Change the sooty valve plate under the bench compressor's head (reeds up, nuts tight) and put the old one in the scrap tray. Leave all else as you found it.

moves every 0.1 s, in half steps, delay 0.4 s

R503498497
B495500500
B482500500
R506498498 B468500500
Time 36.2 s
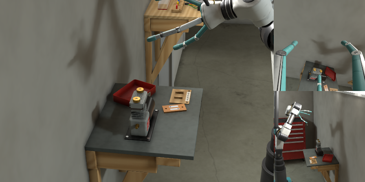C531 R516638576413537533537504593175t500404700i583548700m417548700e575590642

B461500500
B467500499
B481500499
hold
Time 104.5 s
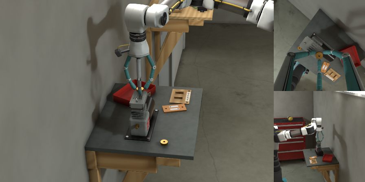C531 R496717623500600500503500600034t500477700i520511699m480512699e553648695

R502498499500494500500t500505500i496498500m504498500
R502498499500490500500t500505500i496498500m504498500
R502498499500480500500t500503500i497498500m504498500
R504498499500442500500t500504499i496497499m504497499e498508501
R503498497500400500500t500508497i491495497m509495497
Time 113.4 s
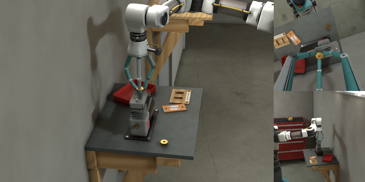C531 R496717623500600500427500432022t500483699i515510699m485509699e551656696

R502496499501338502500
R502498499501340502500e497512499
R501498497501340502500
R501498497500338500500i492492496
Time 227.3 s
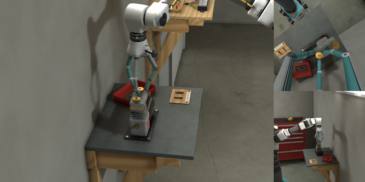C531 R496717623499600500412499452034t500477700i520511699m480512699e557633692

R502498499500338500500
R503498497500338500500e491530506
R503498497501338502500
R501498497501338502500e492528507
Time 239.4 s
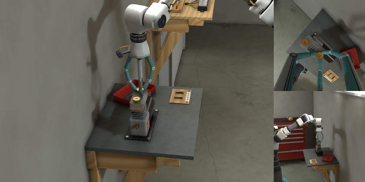C531 R496718623500600500494500600021t500483699i515510699m488510699e562619682

R499492498500490500500t500499500i501500500m500501500
R499490498501468502500t500499500i501501500m499501500e497506503
R501492497501442502500t500498500i501502500m498501500e495512509
R503494497501404502500t500498500i502502500m498501500e489524517
R503498497500370500500t500497500i503502500m497501500
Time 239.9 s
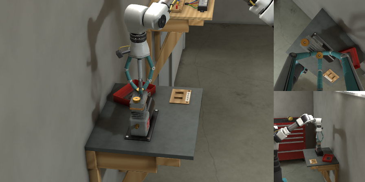C531 R496718623501600500493500600023t500482699i516510699m487510699e561619682

R501498497500348500500t500497500i502501500m497501500e483548533
R502500499500338500500i502500500m497500500
R502498499500334500500t500499500m497500500e484546526
R504498499500342500500
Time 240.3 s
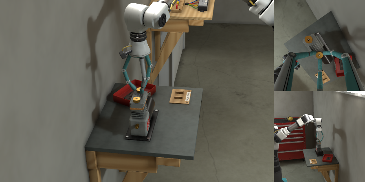C531 R496717623500600500453500588029t500479699i518512699m484512699e561622685

R501498497500382500500t500499500
R503498497500430500500
hold
hold
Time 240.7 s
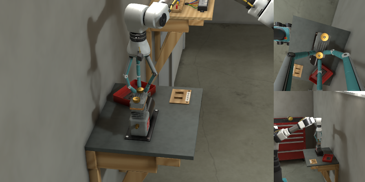C531 R496717623500600500402500522033t500477699i520512699m481512699e558629689

hold
hold
R501500497500504500500t500502500i498498500m501499500
R501500497500506500500t500504500i496497500m503497500
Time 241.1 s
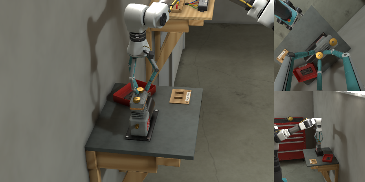C531 R496717623500600500400500491034t500476699i520512699m480512699e557631690

R501502497500508500500t500504500
R502502499500516500500t500504500i497498500m503498500
R502502499500550500500t500501500m501500500e503486490
R502500499500590500500t500504499i493496498m506497499
R503498497502622499500t500508497i488494496m511493496
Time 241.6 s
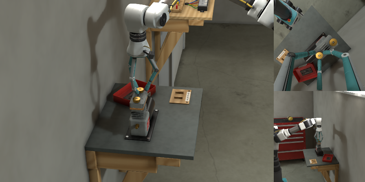C531 R496717623500600500400500493028t500480699i517510699m482510699e557631690

R501498497502638499500t500510497i486494495m512492496e511468479
R502498499500642500500i486497496m510491496
R502498499501644502500t500505499i490502498m505490498
R503496501501646502500i488504498m504487497e514464475
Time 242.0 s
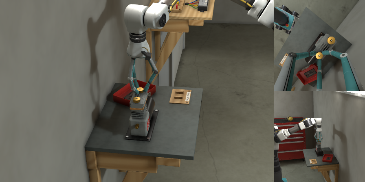C531 R496718623500600500402500521023t500482699i516507699m485510699e558628689

R502496499500640500500t500506498i486505497m505486496
R502498499500604500500t500507497i484506496m506484495
Rt500508497i483507496m506482495
Rm505481496
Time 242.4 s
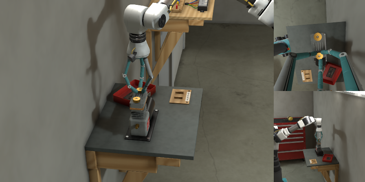C531 R495718623500600500443500582021t500484698i516503699m487513699e560623685

R500496500
Rm503481496
hold
Rt501506498i489500497m502486497
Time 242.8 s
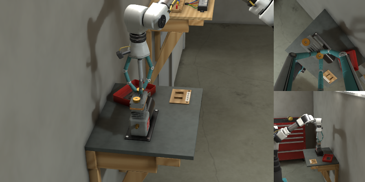C531 R496718623500600500492500600021t500483698i517500698m490514698e561620683

Rt500502499i495502499m501495499
R499494498t500499500i500501500m499500500
Ri501503500m499501500
R499490498t500498500i501503500m498501500
R499478498t500498500i501503500m497501500
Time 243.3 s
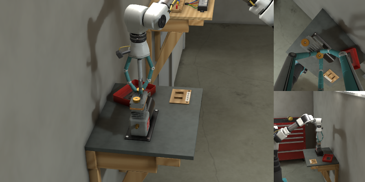C531 R496718623500600500494500600022t500482698i518498698m490513698e561620683

R504460499501498502500t500494500i505506500m493502500e507486497
R513434499500486506500t500488501i509511501m487503501e521472511
R527412502498468511500t500484501i512514501m483504501e538460530
R550402508498446522500t500484501i512513501m484505501
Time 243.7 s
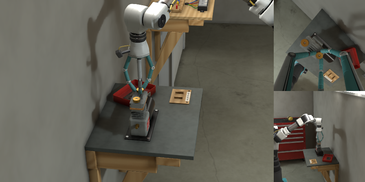C531 R495717623500600500495500600027t500480698i520501698m488515698e562619683

R573404517500430532500t500491500
R587416520503424540500i503504500m495501500
R593430519503426540500i501502500m498500500
R586448518507436534500e584478594
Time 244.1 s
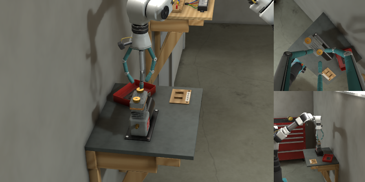C531 R498706623495600499482500598061t500462699i533516699m470519699e567613687

R577462515508448525500e570486574
R559472509506464515500e549492549
R543480505
R525488503501490502500
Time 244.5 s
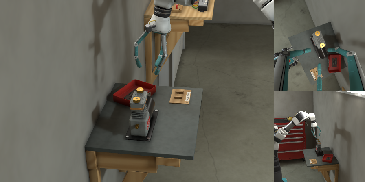C531 R510694627475597494446492584070t500459699i536520699m465521699e582607704

hold
hold
hold
R503498497
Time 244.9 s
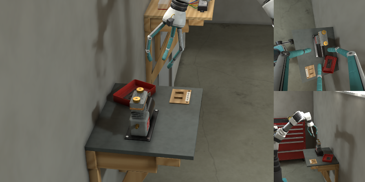C531 R517691628470595492435486574070t500459699i536520699m465521699e588605710

hold
hold
hold
hold
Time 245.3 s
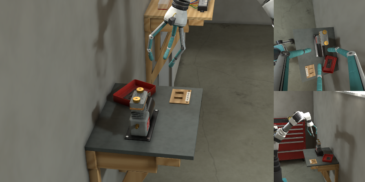C531 R517690629470595492434486574070t500459699i536520699m465521699e589605710

hold
hold
hold
hold
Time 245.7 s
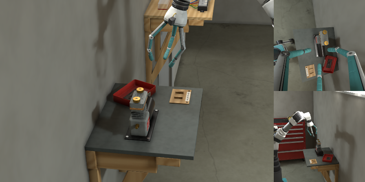C531 R518690629470595492434486574070t500459699i536520699m465521699e589605710

hold
hold
hold
hold
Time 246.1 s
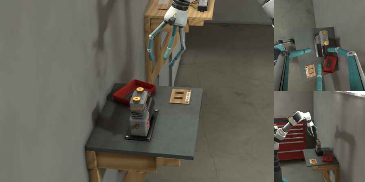C531 R518690629470595492434486574070t500459699i536520699m465521699e589605710

done
